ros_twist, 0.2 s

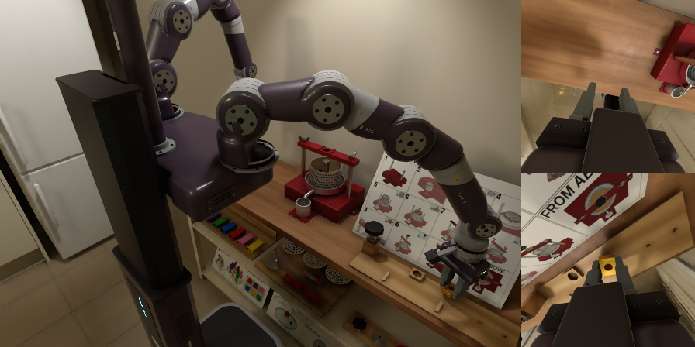R 359 -590 847, 1 -1 -100, -40 -92 0, 28. L 418 207 1034, 1 0 -100, 6 -100 0, 45. Base. Camera -337 -653 1539, 58 62 -53, 71 -70 -4

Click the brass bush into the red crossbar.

right_twist: {linear: {x: 0.024, y: 0.085, z: 0.158}, angular: {x: 0.02, y: 0.02, z: 0.55}}
right_gripper: {position: 0.018}
left_twist: {linear: {x: 0.000, y: 0.000, z: 0.000}, angular: {x: 0.00, y: 0.00, z: 0.00}}
left_gripper: {position: 0.045}
cmd_vel: {linear: {x: 0.000, y: 0.000}, angular: {z: 0.00}}
